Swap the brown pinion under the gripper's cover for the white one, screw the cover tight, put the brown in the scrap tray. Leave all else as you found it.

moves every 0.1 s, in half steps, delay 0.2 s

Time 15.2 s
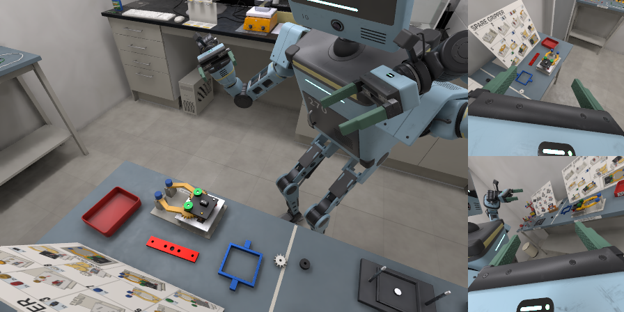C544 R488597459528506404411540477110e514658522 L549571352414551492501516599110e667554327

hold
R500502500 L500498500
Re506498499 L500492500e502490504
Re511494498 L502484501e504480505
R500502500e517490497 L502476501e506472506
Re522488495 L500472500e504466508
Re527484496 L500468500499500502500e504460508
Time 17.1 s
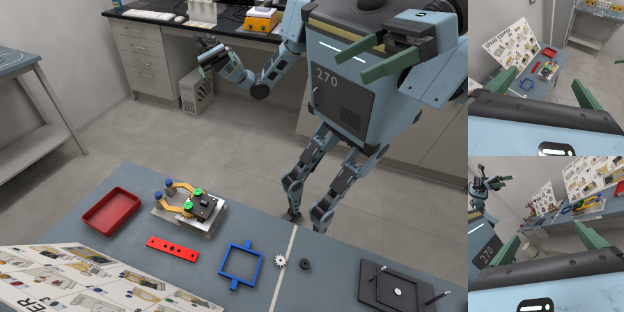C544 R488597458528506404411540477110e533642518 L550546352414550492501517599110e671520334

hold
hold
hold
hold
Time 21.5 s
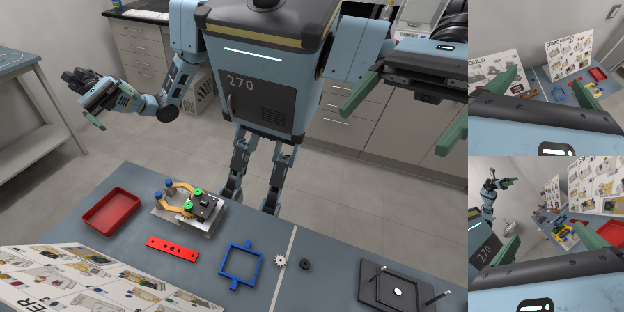C544 R421597393573506432436540435110e429641467 L551551308433549444443515581110e653548372

L507576457507512493500e486590452
L490580465507518490500e474582449
L474578474505522489500e467572452
L460572484505524489500e461564453
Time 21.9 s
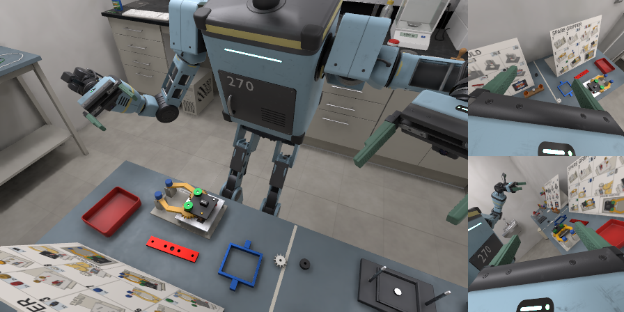C544 R421597393573506432436540435110e429641467 L553565299431554452451513586110e651563365

L453570491505524489500e458556455
L452560497503524488500e456546457
L453548503500522488500e459536464
L461538505498518492500e465524473
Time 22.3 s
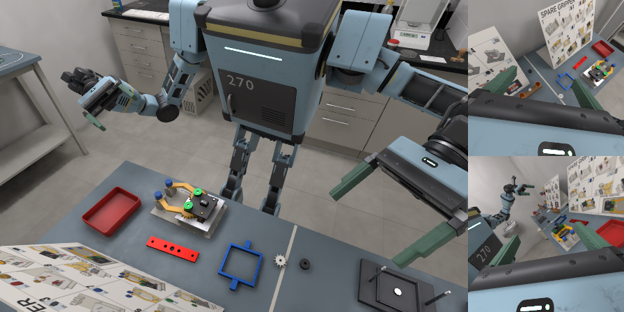C544 R421597392573506432436540435110e429641467 L543582296428563469471514595110e640579353

L470526506499514494500e474516481
L481518504501510496500e483510486
L490508501
L497502501
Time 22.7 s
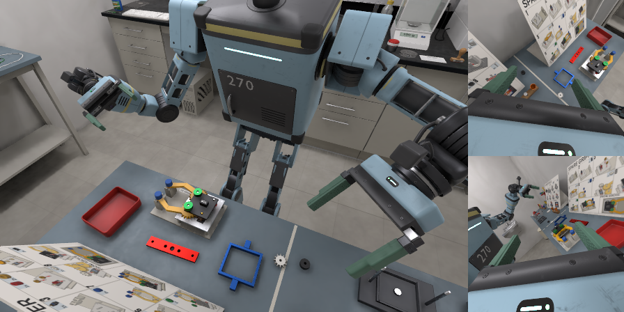C544 R421597393573506432436540435110e429641467 L536588297429566477483515597110e634583348

hold
hold
hold
L499500502500502500500
L494504501500504500500
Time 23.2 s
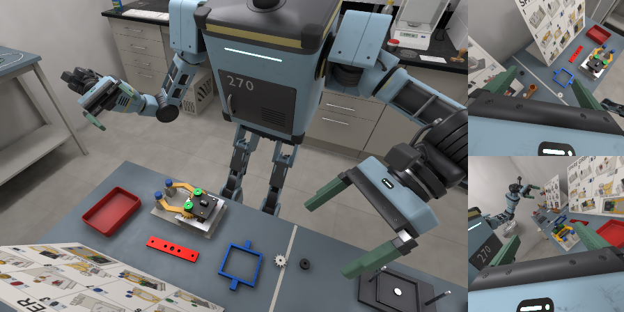C544 R421597393573506432436540435110e429641467 L536588297429566477483515597110e634584347

L486510503499506497500
L475518505499510494500
L463524509498516492500
L452532514499524490500
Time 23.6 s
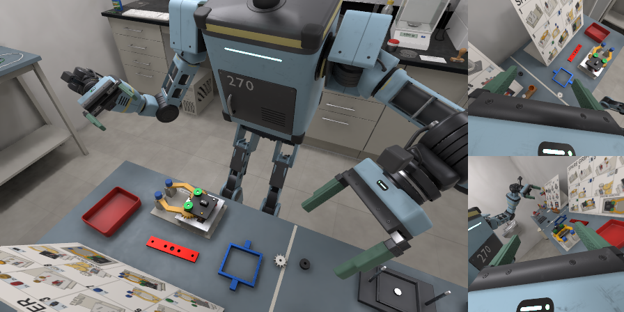C544 R421597393573506432436540435110e429641467 L533590298429567481489516598110e631585346

L444534520498528489500e448516470
L432538527494532487500e440514468
L424538536493538486500e428514464
L419540543492544483500e416512464
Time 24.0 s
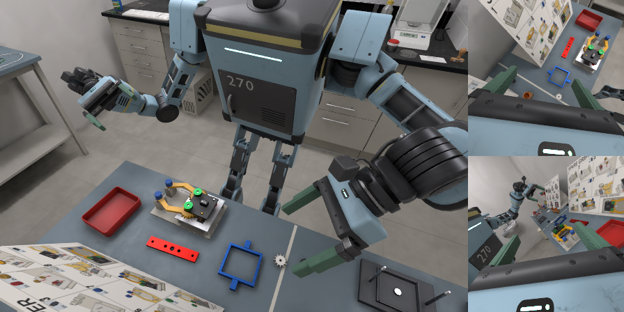C544 R421597393573506432436540435110e429641467 L520598302432573494511519598110e620589339

L415534549489548481500
L413532556485550478500
L416530562484552477500
L420526567482556476500
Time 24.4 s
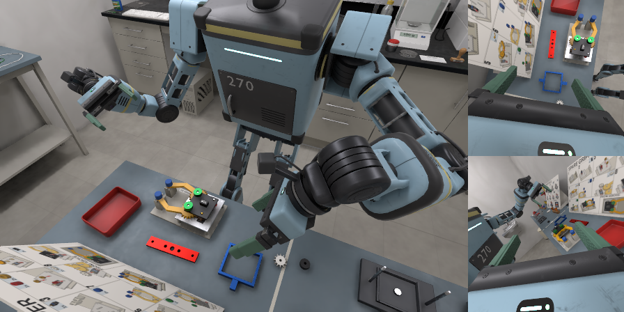C544 R421597393573506432436540435110e429641467 L502606313444582510547522586110e599591332

L426522566479556477500
L434518564479554477500e399472494
L442514563479552477500e403466498
L451510556478548476500
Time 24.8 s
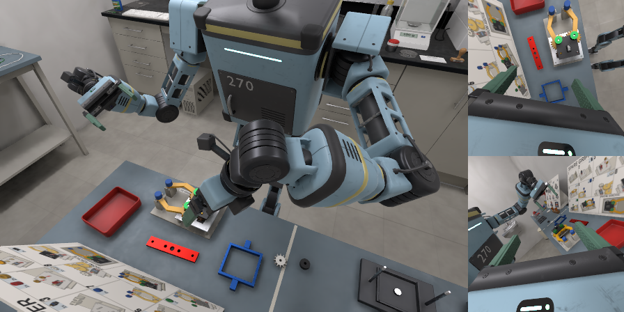C544 R421597393573506432436540435110e429641467 L486611327466593516581520554110e576587329

L458508554479546477500
L466504545481540478500
L473502537482534481500
L480500530484528485500
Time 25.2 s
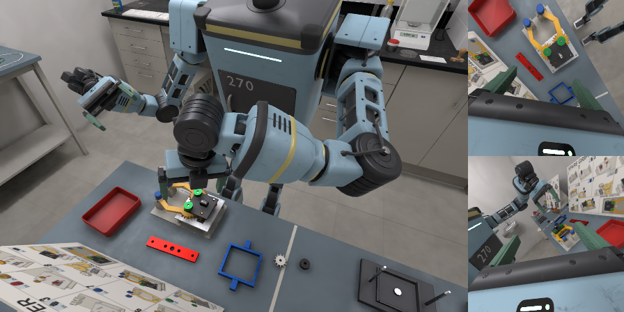C544 R421597393573506432436540435110e429641467 L476613339488599509597510520110e557580330

L485500523487524487500
L490500515492516490500
L495498508496508495500
L499500504497504498500
